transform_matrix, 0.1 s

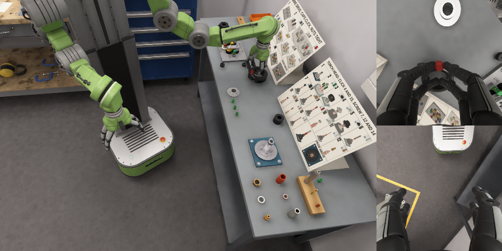R 430 -160 974, 0 0 -100, 0 100 0, 126, tips 18 -74 147, 18 74 147, -18 74 147, -18 -74 147. L 380 595 891, 1 1 -100, -98 -20 -1, 12, tips 19 14 147, 18 -15 147, -18 -7 144, -18 6 144. Base. Camera 950 -231 1761, -45 32 -83, 56 83 2
right matrix: -1.000 -0.001 -0.004 0.430 -0.001 1.000 0.003 -0.160 0.004 0.003 -1.000 0.974; gripper: 0.126; thumb: 0.018 -0.074 0.147; index: 0.018 0.074 0.147; middle: -0.018 0.074 0.147; ring: -0.018 -0.074 0.147
left matrix: 0.203 -0.979 0.009 0.380 -0.979 -0.203 0.008 0.595 -0.006 -0.011 -1.000 0.891; gripper: 0.012; thumb: 0.019 0.014 0.147; index: 0.018 -0.015 0.147; middle: -0.018 -0.007 0.144; ring: -0.018 0.006 0.144
base: 0.000 0.000 0.000

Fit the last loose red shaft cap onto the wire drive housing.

right matrix: -1.000 -0.001 -0.003 0.430 -0.001 1.000 0.003 -0.159 0.003 0.003 -1.000 0.974
left matrix: 0.047 -0.999 0.001 0.327 -0.999 -0.047 0.004 0.619 -0.004 -0.001 -1.000 0.897; gripper: 0.000; thumb: 0.019 0.004 0.143; index: 0.018 0.000 0.141; middle: -0.018 -0.001 0.141; ring: -0.018 0.000 0.141
